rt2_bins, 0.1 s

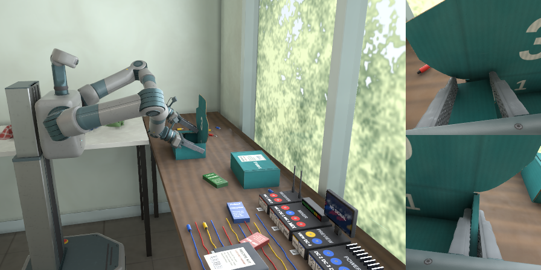R 719 -113 44, 87 -2 -49, -2 -100 0, 10. L 726 103 96, 82 -4 -57, -1 -100 5, 58. Base. Camera 388 -1771 655, 19 94 -30, 98 -20 -1

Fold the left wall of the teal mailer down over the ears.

0 128 128 128 128 128 128 237 127 130 131 109 130 127 140 128 128 128
